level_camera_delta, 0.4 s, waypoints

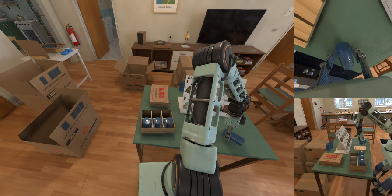R 542 633 285, 24 94 -23, 69 0 72, 62. Base. Camera 666, 0 72 70, 100 0 0

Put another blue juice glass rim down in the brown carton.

R489502510465499463500
